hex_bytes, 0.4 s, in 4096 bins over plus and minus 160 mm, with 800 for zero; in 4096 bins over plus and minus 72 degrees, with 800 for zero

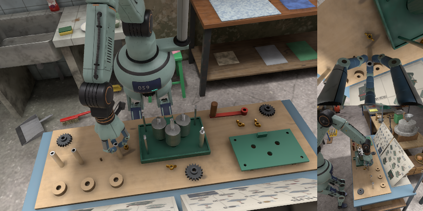R -203 694 457, 1 100 -1, 60 -1 -80, 12, tips 0 -15 146, 12 6 146, -13 7 146. Base. Camera 795, -6 74 67, 100 8 0

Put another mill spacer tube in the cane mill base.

8158146D7800800800FFF800800800800800800800800800800800800
